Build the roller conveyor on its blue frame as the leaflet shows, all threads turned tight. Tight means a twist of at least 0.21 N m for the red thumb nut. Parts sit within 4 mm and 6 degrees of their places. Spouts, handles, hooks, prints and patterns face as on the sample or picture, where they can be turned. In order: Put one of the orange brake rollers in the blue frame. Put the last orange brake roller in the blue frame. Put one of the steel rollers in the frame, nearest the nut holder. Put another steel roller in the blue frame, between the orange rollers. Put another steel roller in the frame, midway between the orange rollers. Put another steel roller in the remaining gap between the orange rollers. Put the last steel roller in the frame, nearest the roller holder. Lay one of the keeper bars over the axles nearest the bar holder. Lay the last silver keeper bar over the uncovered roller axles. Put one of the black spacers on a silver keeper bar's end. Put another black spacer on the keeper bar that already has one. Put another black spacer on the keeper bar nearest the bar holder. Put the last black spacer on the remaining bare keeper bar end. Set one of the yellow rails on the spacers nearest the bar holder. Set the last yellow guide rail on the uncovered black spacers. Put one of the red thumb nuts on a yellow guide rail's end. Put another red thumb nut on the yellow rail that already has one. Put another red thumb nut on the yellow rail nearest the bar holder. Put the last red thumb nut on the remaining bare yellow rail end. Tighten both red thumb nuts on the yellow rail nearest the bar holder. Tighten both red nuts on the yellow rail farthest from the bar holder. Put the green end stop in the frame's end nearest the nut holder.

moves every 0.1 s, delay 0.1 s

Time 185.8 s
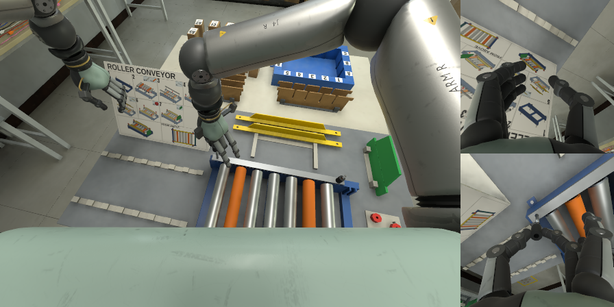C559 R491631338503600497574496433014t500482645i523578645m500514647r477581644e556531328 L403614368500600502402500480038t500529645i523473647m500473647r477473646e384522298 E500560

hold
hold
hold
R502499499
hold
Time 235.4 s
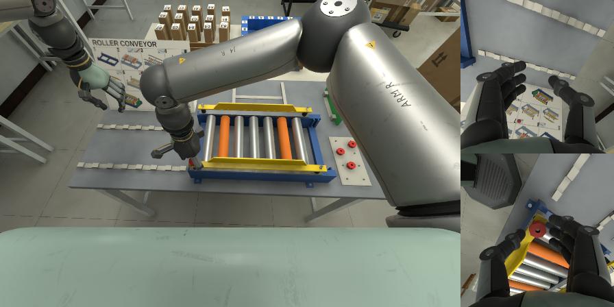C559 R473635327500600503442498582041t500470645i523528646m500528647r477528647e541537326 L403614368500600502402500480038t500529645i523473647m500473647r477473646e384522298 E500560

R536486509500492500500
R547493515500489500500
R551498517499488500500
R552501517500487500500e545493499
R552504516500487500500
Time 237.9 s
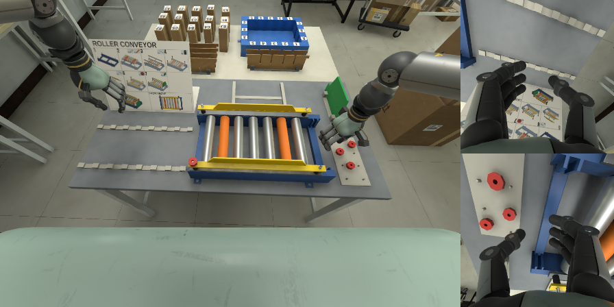C559 R606649353500600499403499476041t500470645i523528646m500528647r477528647e634543293 L402614368500600502402500480038t500529645i523473647m500473647r477473646e383522298 E500560

R530516500501493500500e503515496
R516514500
R506510500
hold
R499500499
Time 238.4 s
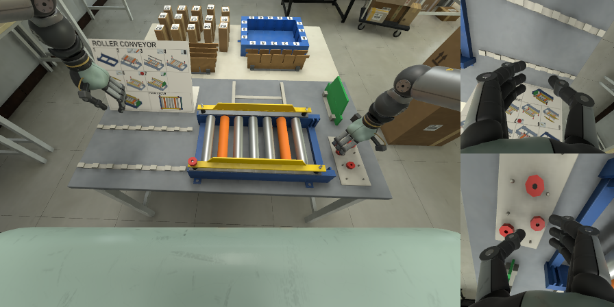C559 R620657353499600500406500465041t500470645i523528646m500528647r477528647e636549290 L402614368500600502402500480038t500529645i523473647m500473647r477473646e383522298 E500560

hold
hold
hold
hold
R498499498
hold
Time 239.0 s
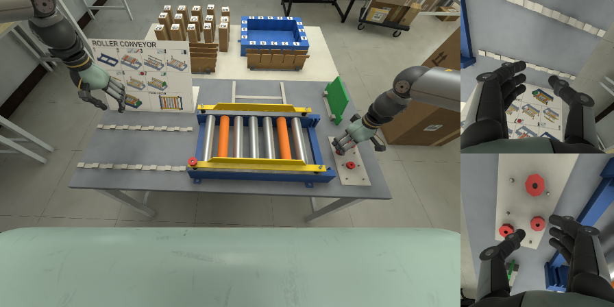C559 R620657353500600500406500465041t500470645i523528646m500528647r477528647e636549290 L402614368500600502402500480038t500529645i523473647m500473647r477473646e383522298 E500560

hold
hold
R500503499
R500508499500500499500
R500513500
R500515500
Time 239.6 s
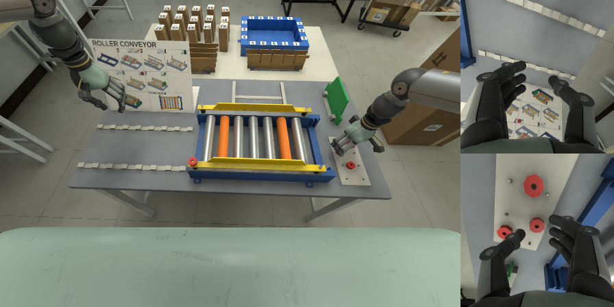C559 R620659353500600500406500465041t500470645i523528646m500528647r477528647e635550291 L402614368500600502402500480038t500529645i523473647m500473647r477473646e383522298 E500560

R500513499
R500509499t500502500i500499500m500498500r500498500
R500505499t500506500i500495500m500494500r500495500
R500502499t500509500i500492500m500491500r500491500
R499500499t500506500i500490500m500495500r500495500
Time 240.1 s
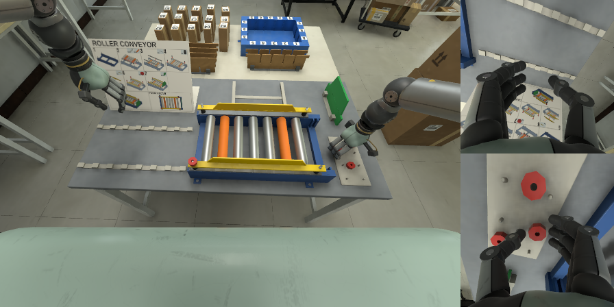C559 R620666353501600500406501465037t500472645i523526646m500526647r477526647e634552293 L402614368500600502402500480038t500529645i523473647m500473647r477473646e383522298 E500560

Rt500506500i500496500m500495500r500495500
Rt500501500m500499500r500498500
R500499499t500504499m500497499
R500498499t500507497i500499499m500495498r500498499
R500493499
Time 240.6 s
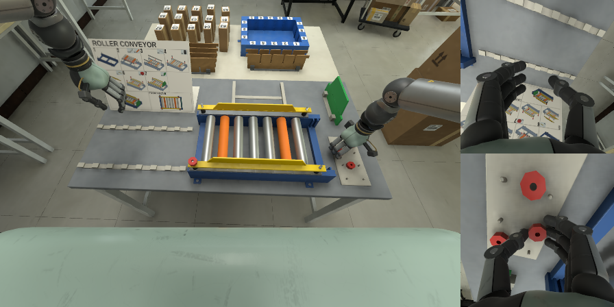C559 R620666353501600500406501465027t500478645i523519646m500522647r477519647e634553293 L402614368500600502402500480038t500529645i523473647m500473647r477473646e383522298 E500560

R499486499t500507498i500498499m500494498r500497499
R497478497500499500500t500505499m500492498
R495473496500496500500i500499500
R492476494500485500500
R490482491500471500500e501488497
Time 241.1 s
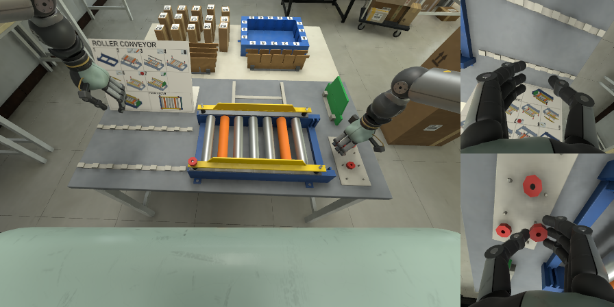C559 R618656352501600500408501460026t500479645i523517645m500523647r477517646e636549290 L402614368500600502402500480038t500529645i523473647m500473647r477473646e383522298 E500560

R489485490499461500500
R488486490499457500500
R486487489499455500500
R485487488499454500500
R483486487499455500500e499489500
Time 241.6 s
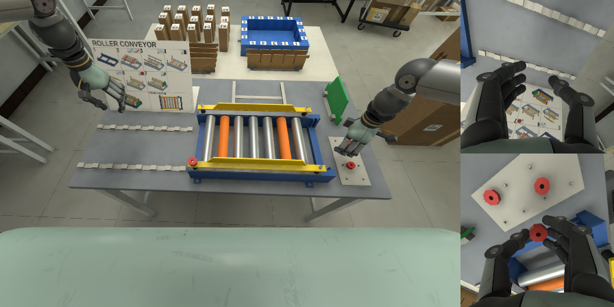C559 R612648347500600500462500407026t500479645i523517645m500523647r477516646e638544287 L402614368500600502402500480038t500529645i523473647m500473647r477473646e383522298 E500560

R482485486500455500500e499488499
R480485485500455500500
R479485483499456500500
R478484483499455500500
R479485484499456500500
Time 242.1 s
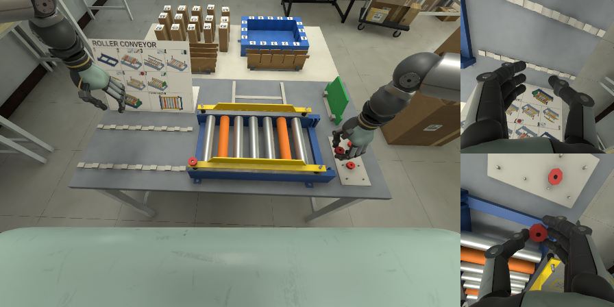C559 R601641339501600499545499411026t500479645i523517645m500523647r477516646e638539285 L402614368500600502402500480038t500529645i523473647m500473647r477473646e384522298 E500560

R479486483499456499500e497490503
R479487484499456499500e496488504
R481488485499455500500e496489503
R482490485499454500500
R484492487500455499500
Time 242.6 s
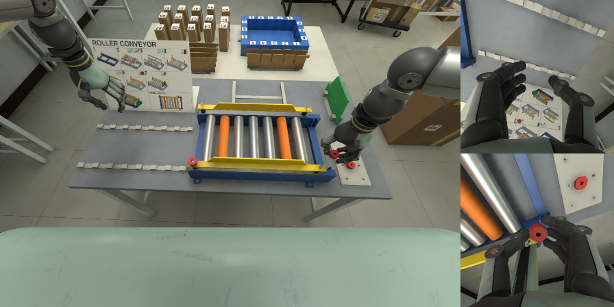C559 R590633331502600499597498475026t500479645i523517645m500523647r477516646e637534285 L402614368500600502402500480038t500529645i523473647m500473647r477473646e384522298 E500560

R486493488500455499500
R487494489500455500500e496492503
R488496491500457500500e497493503
R490498491500464500500
R491501492499474500500
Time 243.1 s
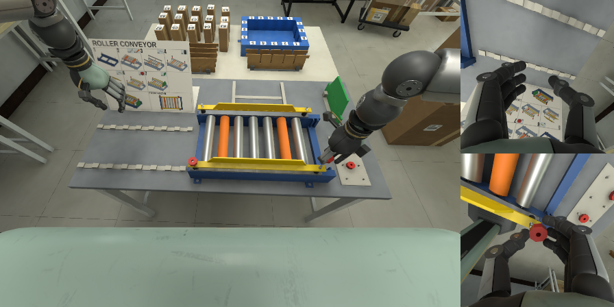C559 R583631326503600502583496555026t500479645i523517645m500523647r477516646e636531286 L402614368500600502402500480038t500529645i523473647m500473647r477473646e384522298 E500560

R493505494500486500500
R496508496500496500500
R498505497
hold
hold
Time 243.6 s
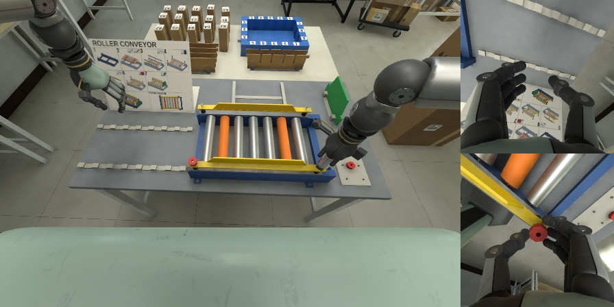C559 R580634323503600502572497569026t500479645i523517645m500523647r477516646e635532288 L402614368500600502402500480038t500529645i523473647m500473647r477473646e384522298 E500560

hold
R501500499
R502501499501500501500
R503502498
R503502498501500502500
R502502498
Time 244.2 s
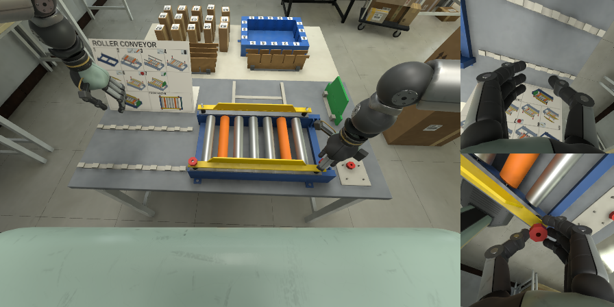C559 R581634323501600503572497569026t500479645i523517645m500523647r477516646e636532286 L402614368500600502402500480038t500529645i523473647m500473647r477473646e384522298 E500560

R501504498501500501500
R500505499
R500505499
R500505499e499505503
R500505499e498506504
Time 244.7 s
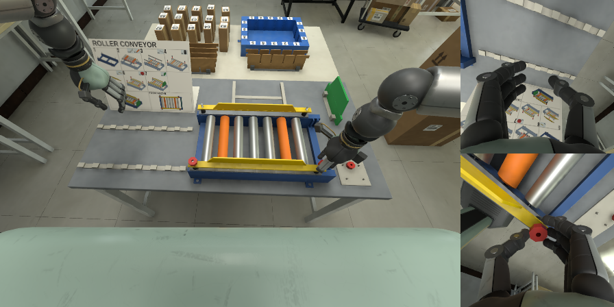C559 R581637323500600504572497569026t500479645i523517645m500522647r477516646e637534285 L402614368500600502402500480038t500529645i523473647m500473647r477473646e384522298 E500560

R500505499e498506504
R500504499e499505503
Re499503502
hold
hold
R501500499500502500500
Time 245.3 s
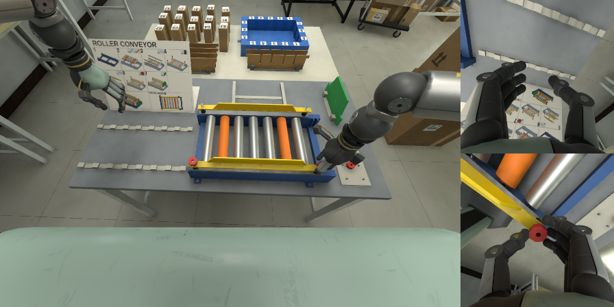C559 R581639323500600504572497569026t500479645i523517645m500522647r477516646e638537286 L402614368500600502402500480038t500529645i523473647m500473647r477473646e384522298 E500560

R501501499500512500500
R500501499500525501500
R500501500500541502500
R501501500500553502500
R501500500501559502500e499502502
